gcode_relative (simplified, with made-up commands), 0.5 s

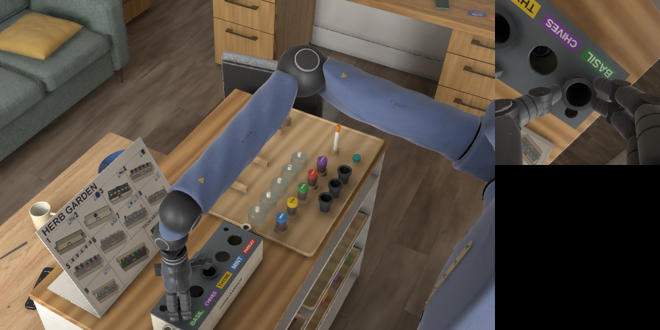R 713 267 128, 0 -1 -100, -59 81 0, 39, tips 0 -32 176, 15 30 178, -15 30 178. Base. Camera 131 930 1407, 37 -63 -68, -86 -51 0

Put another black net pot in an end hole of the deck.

G91 G1 X-0.3 Y-0.1 Z-8.1 A0.0 B0.0 C0.0 S49.1
M100 (thumb) 0.0 -9.1 1.4
M100 (index) 0.0 8.0 0.8
M100 (middle) 0.0 8.9 0.6
